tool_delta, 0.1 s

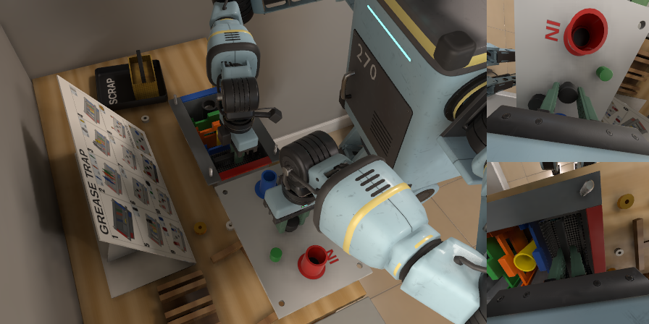R 19 766 571, 0 100 1, 42 1 -91, 11. L 123 676 345, 1 100 -1, -91 0 -42, 33. Base. Camera 1705, 4 81 58, 100 -5 0

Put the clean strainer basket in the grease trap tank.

R501499506500500500495 L500500498500500500492 B500500500
